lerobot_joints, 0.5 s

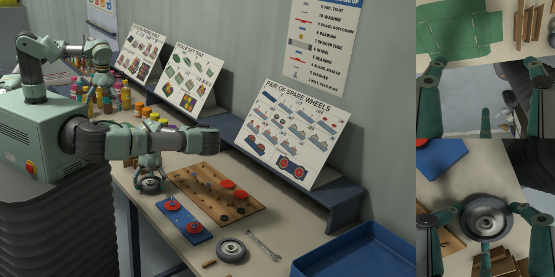R joints 80 37 -101 125 -136 97 144, 377 -140 24, 0 1 -100, -11 99 1, 93, tips 0 -54 147, 48 27 147, -48 27 147. L joints 108 40 -95 104 -113 114 -64, 479 193 249, 0 0 -100, 0 -100 0, 142, tips 0 82 147, 71 -41 147, -71 -41 147. Torso joints 409. Base. Camera -640 -1026 923, 76 46 -46, 54 -84 4
{"right_j1.pos": 79.6, "right_j2.pos": 37.2, "right_j3.pos": -100.9, "right_j4.pos": 124.9, "right_j5.pos": -136.4, "right_j6.pos": 96.5, "right_j7.pos": 144.5, "right_grip.pos": 66, "right_thumb_x.pos": 0.0, "right_thumb_y.pos": -54.1, "right_thumb_z.pos": 146.7, "right_index_x.pos": 48.0, "right_index_y.pos": 27.2, "right_index_z.pos": 146.9, "right_middle_x.pos": -47.5, "right_middle_y.pos": 26.9, "right_middle_z.pos": 146.9, "left_j1.pos": 107.7, "left_j2.pos": 40.0, "left_j3.pos": -94.6, "left_j4.pos": 104.2, "left_j5.pos": -113.1, "left_j6.pos": 114.2, "left_j7.pos": -63.7, "left_grip.pos": 100, "left_thumb_x.pos": 0.0, "left_thumb_y.pos": 82.0, "left_thumb_z.pos": 146.6, "left_index_x.pos": 71.1, "left_index_y.pos": -41.0, "left_index_z.pos": 146.5, "left_middle_x.pos": -71.1, "left_middle_y.pos": -41.0, "left_middle_z.pos": 146.5, "t1.pos": 409.4, "forward.pos": 0.0, "left.pos": 0.0, "turn_left.pos": 0.0}

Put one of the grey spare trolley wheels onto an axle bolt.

{"right_j1.pos": 86.4, "right_j2.pos": 42.1, "right_j3.pos": -97.4, "right_j4.pos": 130.9, "right_j5.pos": -130.1, "right_j6.pos": 101.2, "right_j7.pos": 141.9, "right_grip.pos": 55, "right_thumb_x.pos": 0.0, "right_thumb_y.pos": -37.8, "right_thumb_z.pos": 145.6, "right_index_x.pos": 25.4, "right_index_y.pos": 14.3, "right_index_z.pos": 143.8, "right_middle_x.pos": -25.1, "right_middle_y.pos": 14.2, "right_middle_z.pos": 143.8, "left_j1.pos": 107.8, "left_j2.pos": 40.0, "left_j3.pos": -94.6, "left_j4.pos": 104.3, "left_j5.pos": -113.0, "left_j6.pos": 114.2, "left_j7.pos": -63.6, "left_grip.pos": 100, "left_thumb_x.pos": 0.0, "left_thumb_y.pos": 82.0, "left_thumb_z.pos": 146.6, "left_index_x.pos": 71.1, "left_index_y.pos": -41.0, "left_index_z.pos": 146.5, "left_middle_x.pos": -71.1, "left_middle_y.pos": -41.0, "left_middle_z.pos": 146.5, "t1.pos": 409.2, "forward.pos": 0.0, "left.pos": -0.1, "turn_left.pos": 0.0}
